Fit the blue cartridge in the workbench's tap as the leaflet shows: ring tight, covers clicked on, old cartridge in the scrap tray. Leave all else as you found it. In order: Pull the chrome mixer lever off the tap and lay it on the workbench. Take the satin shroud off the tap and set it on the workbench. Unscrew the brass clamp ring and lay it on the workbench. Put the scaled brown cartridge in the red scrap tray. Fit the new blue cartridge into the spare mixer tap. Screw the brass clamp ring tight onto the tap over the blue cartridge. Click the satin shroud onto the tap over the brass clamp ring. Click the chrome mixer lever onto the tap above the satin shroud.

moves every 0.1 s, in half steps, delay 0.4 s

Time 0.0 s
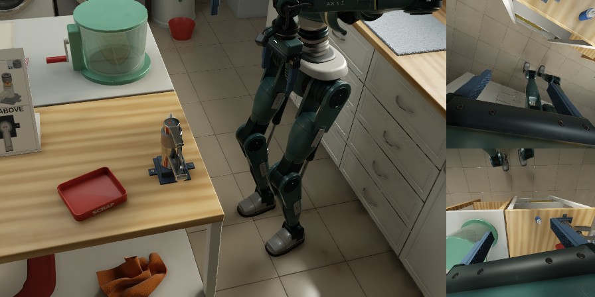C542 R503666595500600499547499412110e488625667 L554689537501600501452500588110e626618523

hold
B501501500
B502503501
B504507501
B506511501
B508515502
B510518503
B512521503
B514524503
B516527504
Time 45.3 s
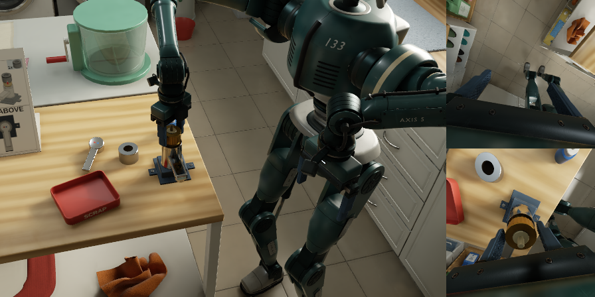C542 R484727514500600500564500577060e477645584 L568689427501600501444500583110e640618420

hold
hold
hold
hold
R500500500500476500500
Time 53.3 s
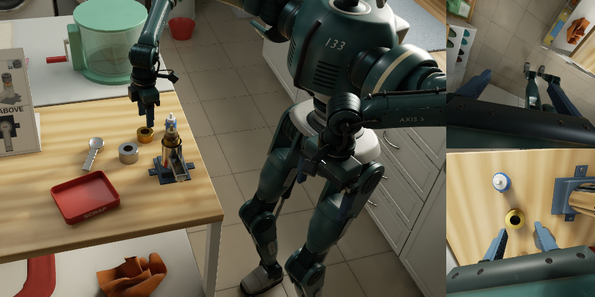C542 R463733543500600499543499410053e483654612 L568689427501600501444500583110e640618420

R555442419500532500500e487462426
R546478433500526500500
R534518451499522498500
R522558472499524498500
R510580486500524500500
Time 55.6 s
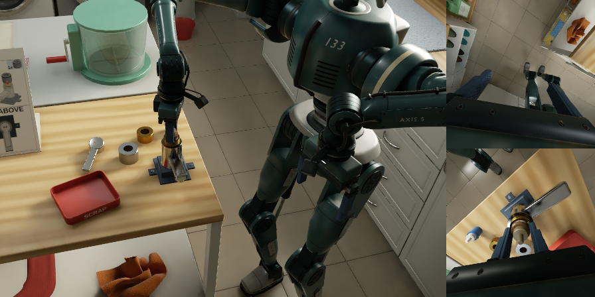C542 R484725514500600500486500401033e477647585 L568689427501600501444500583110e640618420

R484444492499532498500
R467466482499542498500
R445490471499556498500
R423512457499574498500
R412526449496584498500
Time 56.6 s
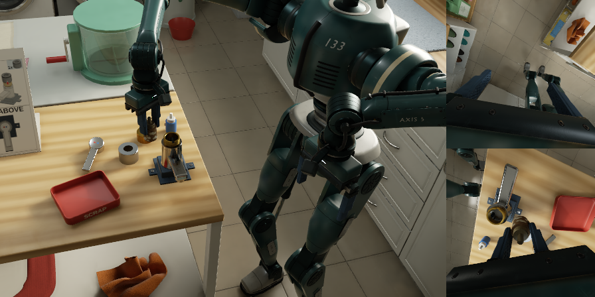C542 R468714505503600497430500429033e477643579 L568689427501600501444500583110e640618420

R420554456496586505500
R437570466496584505500
R459574477496574505500
R479564491497556507500
R492542499499536506500
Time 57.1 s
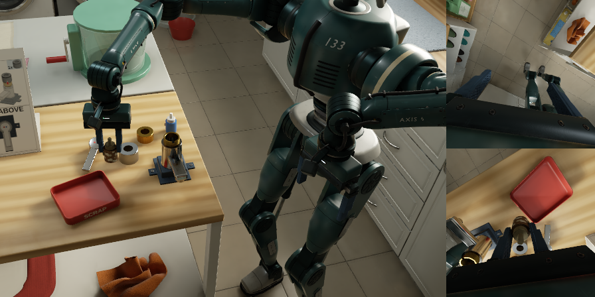C542 R444722492499600493400499502033e478651561 L568689427501600501444500583110e640618420

R498520501
hold
R502500499
hold
hold
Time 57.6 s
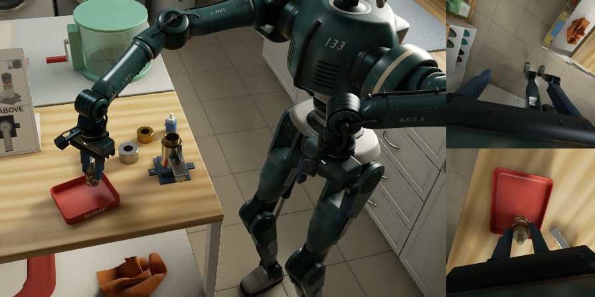C542 R434738487491599493418497557033e483663548 L567689427501600501444500583110e640618420

R500528500
R500554500
R500554500
R499530498
R500512500
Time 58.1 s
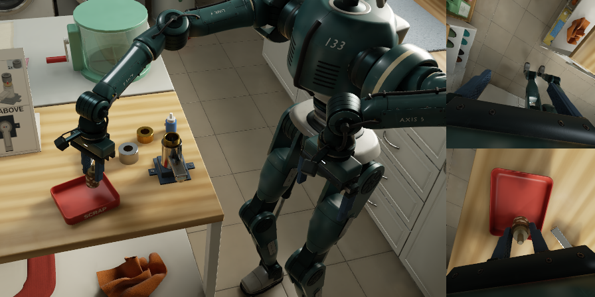C542 R434739487491599493419497558033e483663548 L568689427501600501444500583110e640618420

hold
hold
R500500500
hold
hold
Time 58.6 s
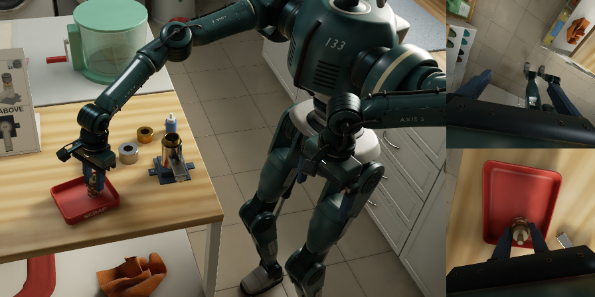C542 R434748487491599493419497558033e485670545 L568689427501600501444500583110e640618420

hold
R500502500500500500512
hold
hold
hold
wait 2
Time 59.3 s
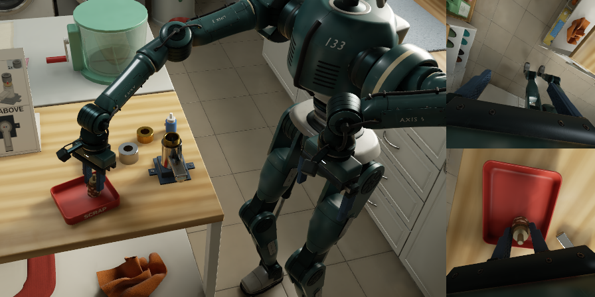C542 R434748487491599493419497558038e485670545 L568689427501600501444500583110e640618420

R500466500500504500509
R502434503500508497500
R511416519500512497500
R524422537500514497500
R538442564503516498500
R553470585502516496500
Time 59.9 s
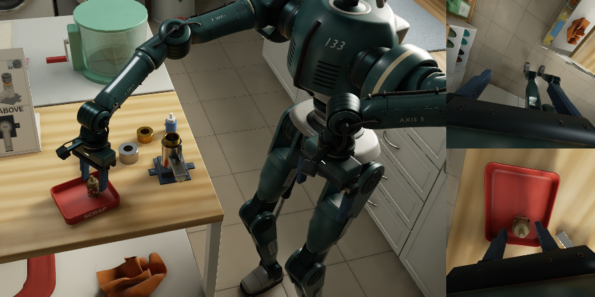C542 R434744486491599493420497560054e484668545 L567689427501600501444500583110e640618420

R565490601502518496500
R572498611503520493500
R575504613503520493500e504472613
R575506613503518493500e513478611
R575504613503518493500e520502618
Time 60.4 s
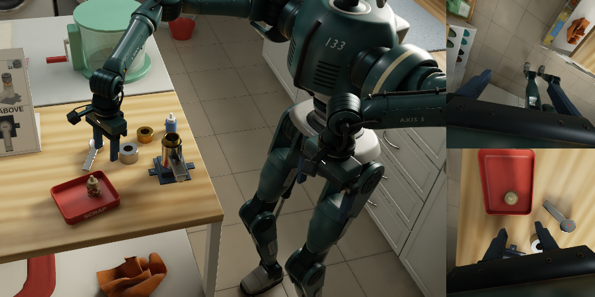C542 R443729501492600495428498570054e477651565 L568689427501600501444500583110e640618420

R575504613504520495500e529518624
R574504614502520496500e539522617
R573504610501520494500e551528616
R566508600501518494500e556532607
R557516587502516496500
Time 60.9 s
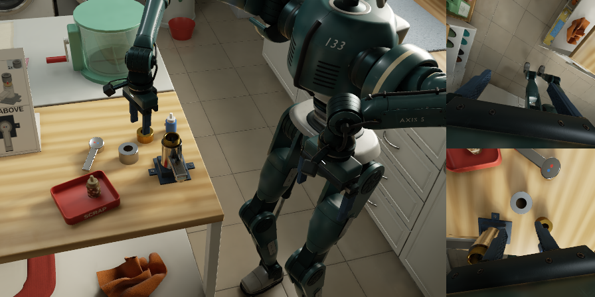C542 R463729531496600498442499581054e479646596 L568689427501600501444500583110e640618420

R537528559502512496500
R520538532502508496500
R508526511
R502510503502502499500
hold
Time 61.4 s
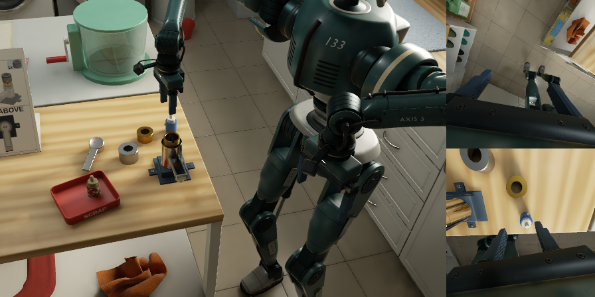C542 R479732556499600499455500590054e492653626 L568689427501600501444500583110e640618420

hold
R496526501
R493550500e489518488 Le500502500
R496556501e491522487
R500544500e492516489
R500532500e494510492
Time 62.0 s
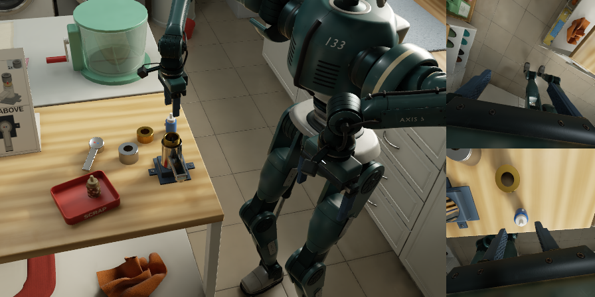C542 R481736559500600500458500591054e494655628 L568689427501600501444500583110e640618420

R500520500
R500510500
hold
hold
R500500500500500500467
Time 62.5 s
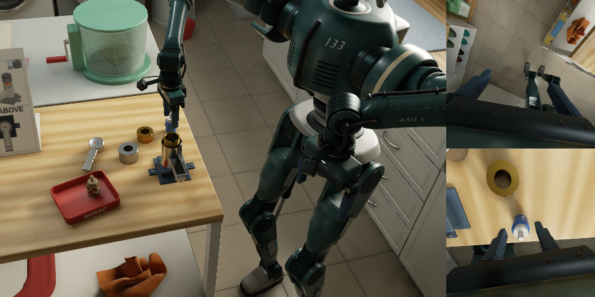C542 R480748559500600500458500591054e491659625 L568689427501600501444500583110e640618420

hold
hold
hold
hold
hold
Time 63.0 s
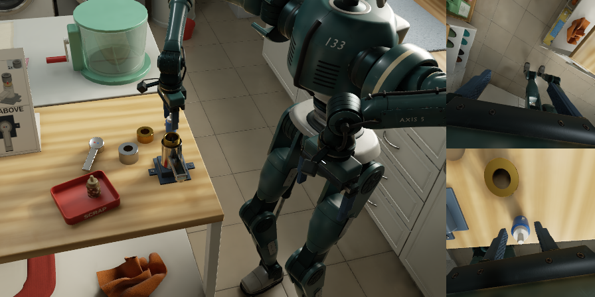C542 R480749559500600500458500591048e491659624 L568689427501600501444500583110e640618420

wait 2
R499468498500482500500
R500434493500462500500
R502412482500440500500
R502408469500426500500
R502412452500418500500
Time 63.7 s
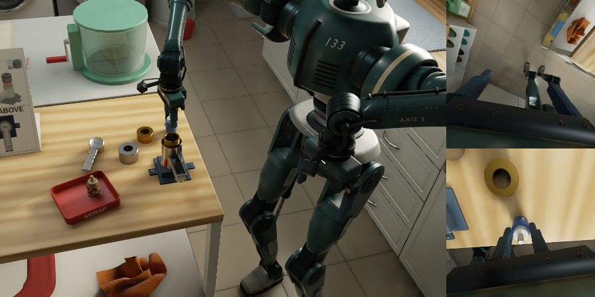C542 R480749559500600500458500591033e491659624 L568689427501600501444500583110e640618420

R505420438499416498500e470466455
R506432425502416499500
R506444415500416500500
R507454407500416500500
R507458407499418498500
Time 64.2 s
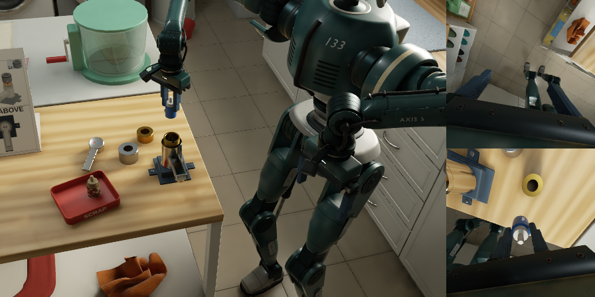C542 R480728553500600500417500555033e491654625 L568689427501600501444500583110e640618420

R507464407499420498500e474474411
R506474415500426500500e480480413
R505498435498440501500e487492430
R505522455497452500500
R502536479499466498500
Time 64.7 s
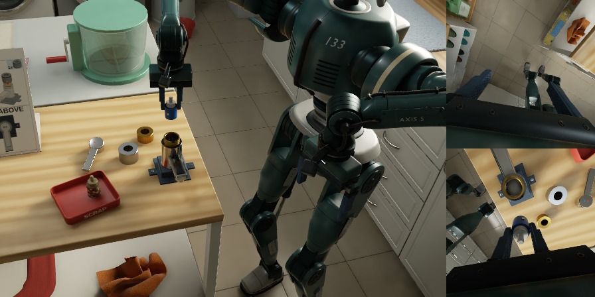C542 R482713530500600500402500481033e481646604 L568689427501600501444500583110e640618420

R501534492500476500500
R500520497
R500506500
R498500501500500500500
hold
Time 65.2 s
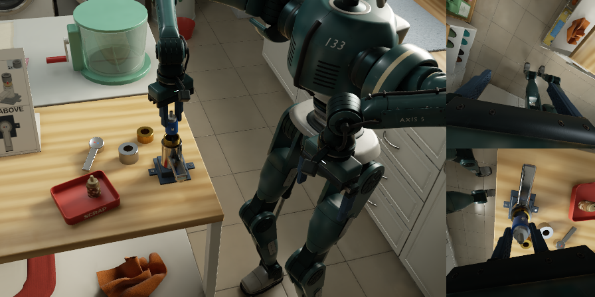C542 R484714515500600500424500435033e477645588 L567689427501600501444500583110e640618420

R500500500
hold
R500502500
R500504500
R500508500500502500500
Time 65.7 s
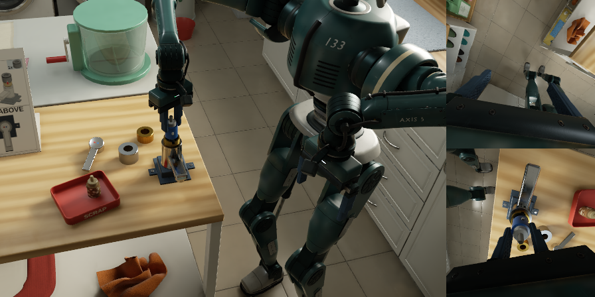C542 R484717514500600500427500431033e477646587 L568689427501600501444500583110e640618420

R500510500
R500510500
R500510500
R500510500
R500510500
R500510500
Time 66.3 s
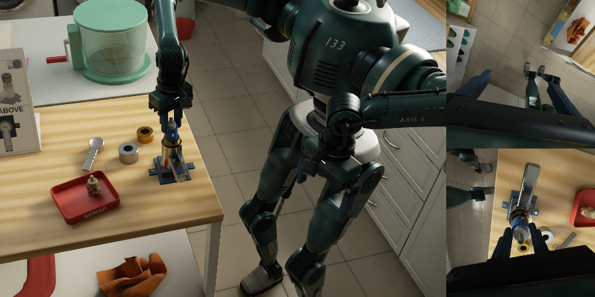C542 R484719514500600500427500432033e477647587 L568689427501600501444500583110e640618420

R500510500
R500510500
R500510500
R500510500
R500510500
